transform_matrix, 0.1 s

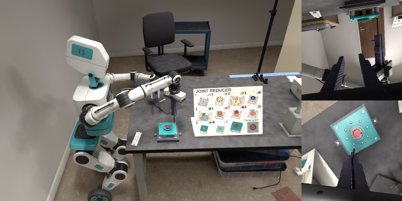R 573 -198 138, 0 1 -100, -75 66 1, 3. L 461 -54 162, 0 -100 -1, 100 0 0, 36. Base. Camera 451 -1253 990, -2 82 -57, 100 -2 -6
right matrix: -0.657 -0.754 -0.004 0.573 -0.754 0.657 0.008 -0.198 -0.003 0.008 -1.000 0.138; gripper: 0.003
left matrix: -0.001 1.000 0.002 0.461 0.005 0.002 -1.000 -0.054 -1.000 -0.001 -0.005 0.162; gripper: 0.036
base: 0.000 0.000 0.000

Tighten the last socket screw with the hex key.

right matrix: -0.556 -0.831 0.001 0.572 -0.831 0.556 0.006 -0.198 -0.006 0.002 -1.000 0.148; gripper: 0.000
